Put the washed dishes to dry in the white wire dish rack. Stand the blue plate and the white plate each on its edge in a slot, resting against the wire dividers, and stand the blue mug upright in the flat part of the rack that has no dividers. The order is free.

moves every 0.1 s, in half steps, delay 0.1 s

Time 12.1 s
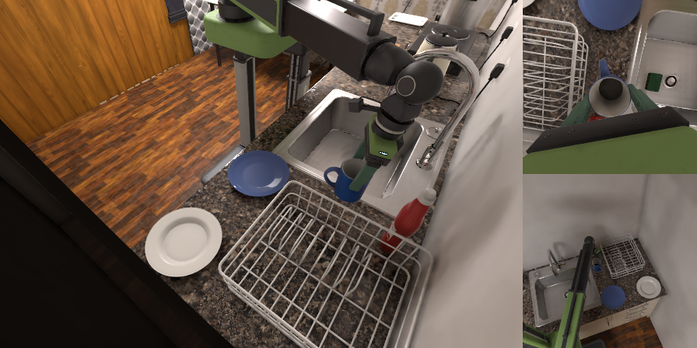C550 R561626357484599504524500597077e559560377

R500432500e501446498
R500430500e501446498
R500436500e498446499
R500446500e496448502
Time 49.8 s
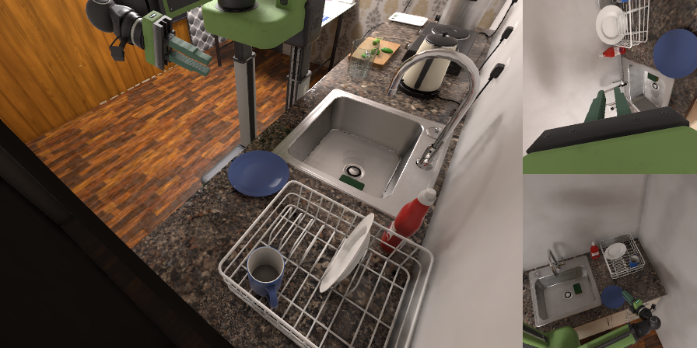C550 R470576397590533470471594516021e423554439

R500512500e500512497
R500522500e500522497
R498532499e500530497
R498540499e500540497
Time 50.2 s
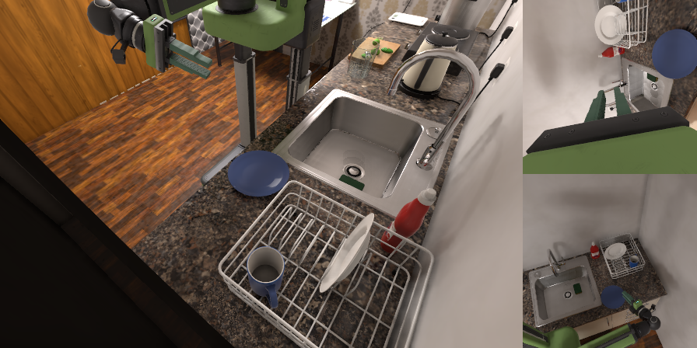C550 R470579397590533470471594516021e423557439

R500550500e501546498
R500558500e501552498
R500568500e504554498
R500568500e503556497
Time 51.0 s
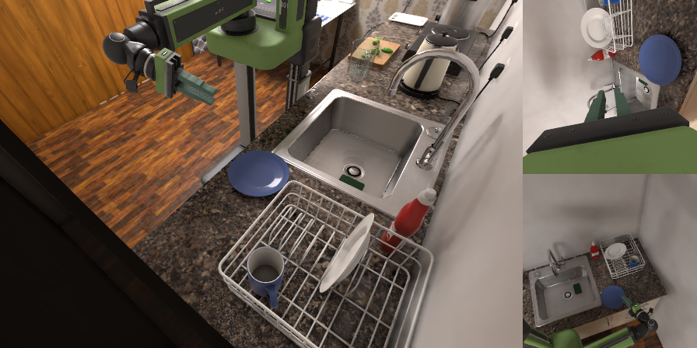C550 R470599397589534470469594517021e423576439

R500562500e501554498
R500562500e501554498
R500560500e501554498
R498560499e500554497
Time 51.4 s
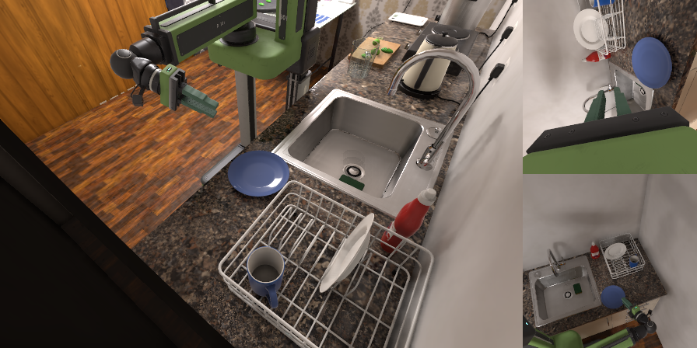C550 R470609397589535471469594517021e423586439

R498560499e500554497
R500562500e501554498
R500562500e501554498
R500560500e501554498
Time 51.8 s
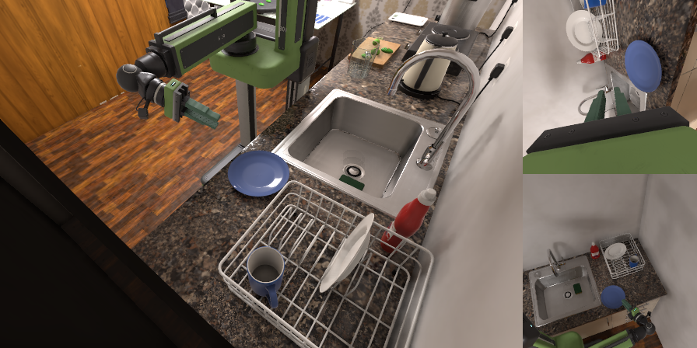C550 R470620397589535471469594517021e423596439

R500560500e500554500
R500558500e500554500
R500560500e500554500
R500560500e500554500
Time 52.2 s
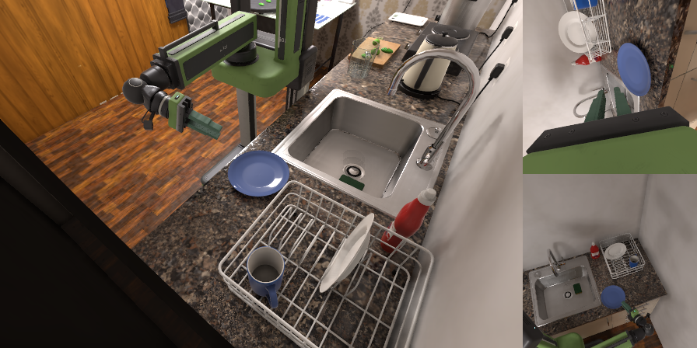C550 R470629397589534470469594517021e423606439

R500560500e500554500
R500560500e500554500
R500560500e501554498
R500560500e498554499
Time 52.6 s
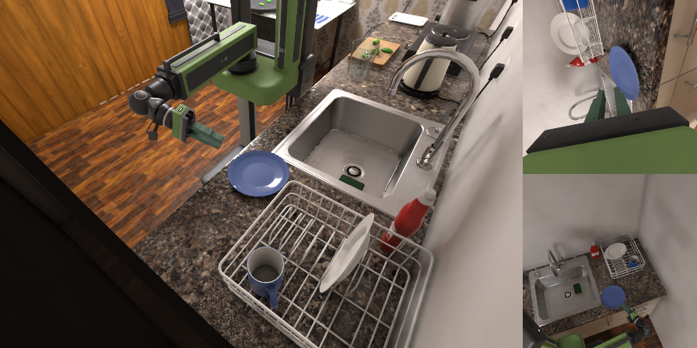C550 R470639397589534470469594517021e423616439

R500560500e498554499
R498558499e498554499
R498552499e498554499
R500542500e497550500
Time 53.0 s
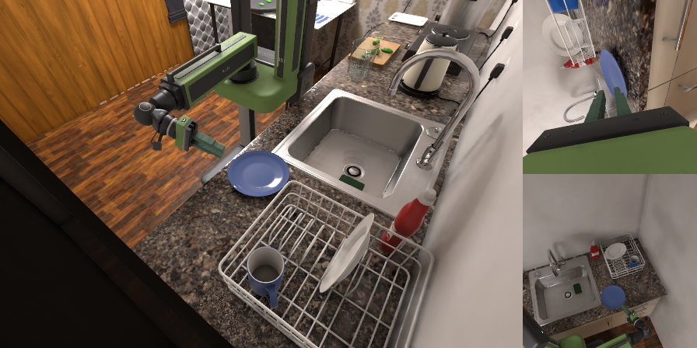C550 R470649397589534470470594516021e423626439

R500532500e499536502
R500520500e500522500
Re500508500
R500502500
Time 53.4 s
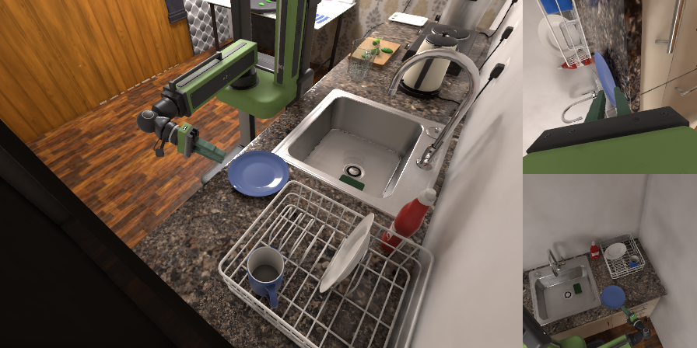C550 R470653397590533470471594516021e423631439

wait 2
R496512502502500507500
R492524504504500511500
R490528502504500514500
R493524502504500511500
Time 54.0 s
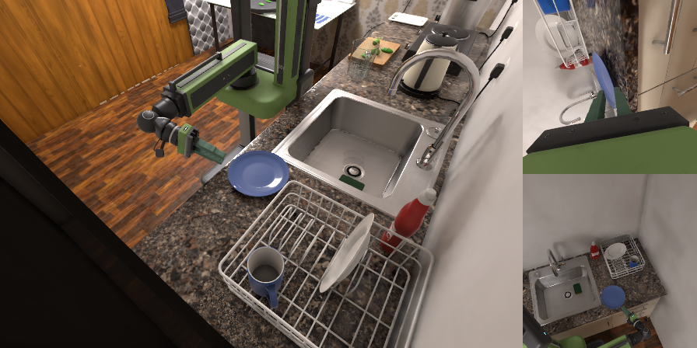C550 R469656398588536471467593517021e423631439

R503514500502498507500
R514508499502496504500
R527504496500494503500
R534504494500492503500
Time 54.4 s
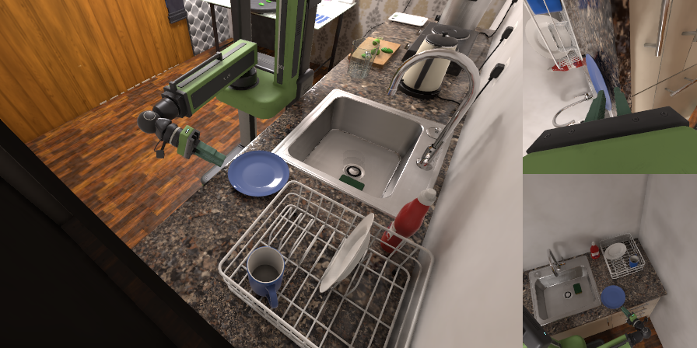C550 R470658398587540472464591518021e425631437

R538502493502490501500
R539502491502490501500
R533500492500492500500
R525500492500494500500
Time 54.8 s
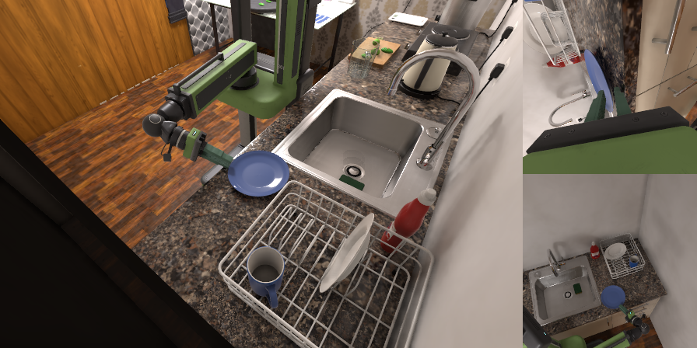C550 R477659396588541478462591516021e429631433

R515498494
hold
hold
R500498500500500500479
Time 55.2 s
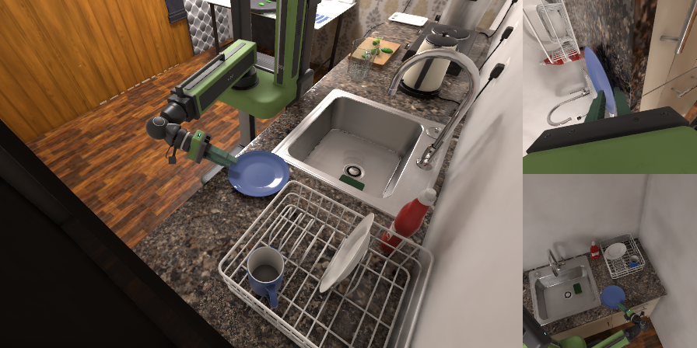C550 R479659395589541479462591515021e431631432

hold
hold
hold
R497498500
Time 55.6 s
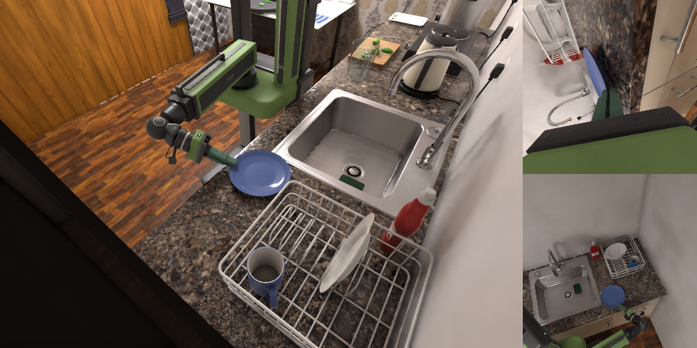C550 R479659395589541480461591516003e431631432

R489496504498502499500
R482496506498504499500
R484494507
hold
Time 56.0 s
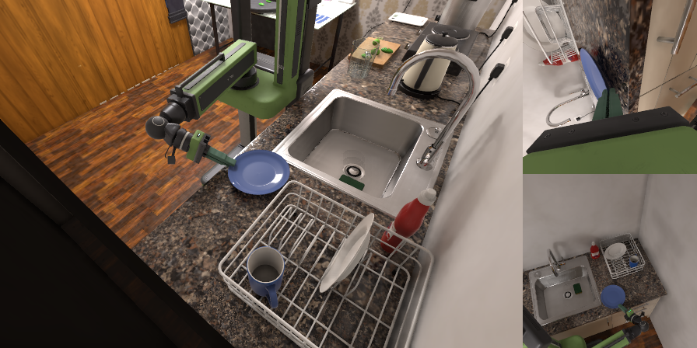C550 R478659396588542478461591516002e429631433

hold
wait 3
R500490500e499494502
R500476500e499480502
R500458500e499464502
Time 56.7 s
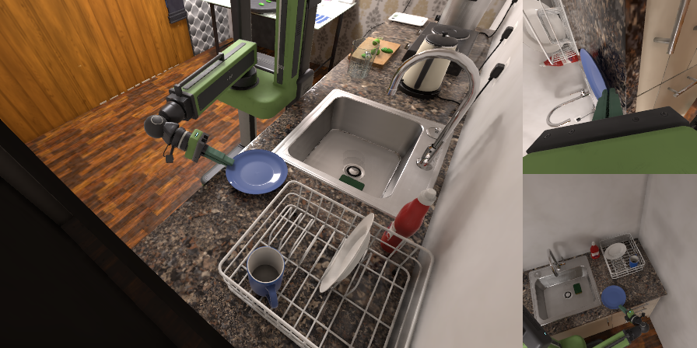C550 R477659396588542478461591516002e429631434

R500446500e499452502
R500448500e497454503
R500462500e499468502
R500478500498502496500
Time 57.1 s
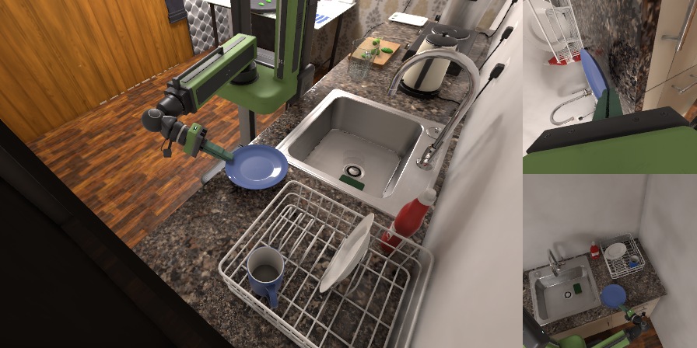C550 R477652396588542478461591516002e429623434

hold
hold
hold
hold
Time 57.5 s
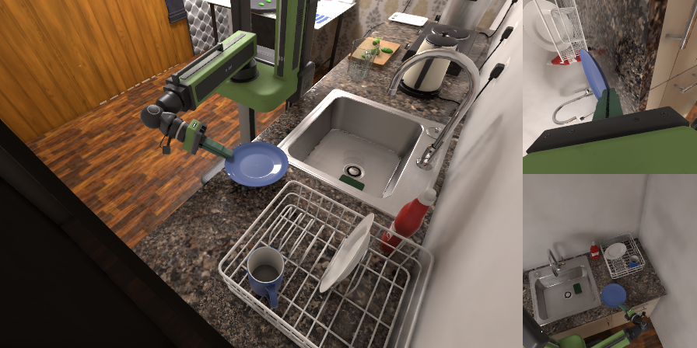C550 R477650396588542477461591516002e429622434

R500492500
R500486500e497490497
R499476502e497480497
R499466502e498470499
R499458502e498460499
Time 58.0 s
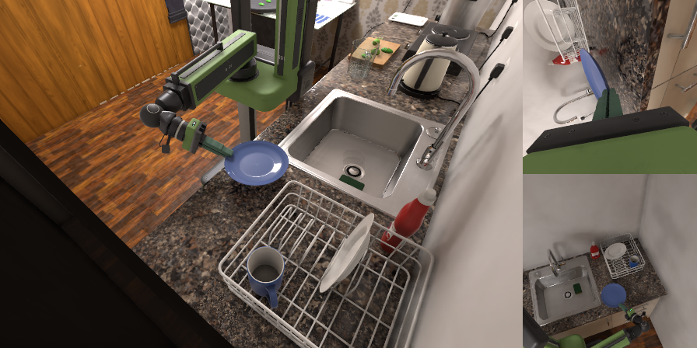C550 R477648397588541477462591516002e429620434

R500450500e497456497
R500442500e497452497
R500436500e497446497
R500428500e494446498
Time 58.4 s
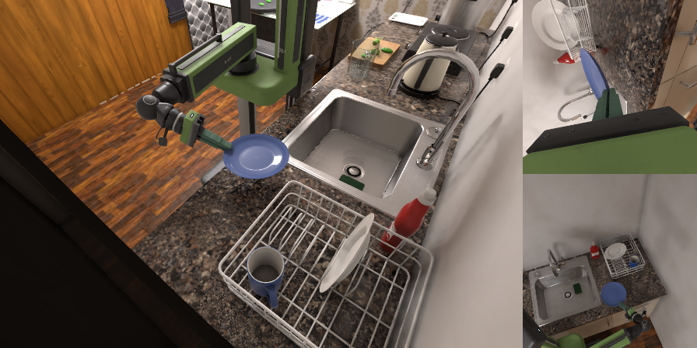C550 R477639397588541477462591516002e429612434

R500430500e496444499
R500432500e497446497
R500436500e497446497
R500434500e497446497
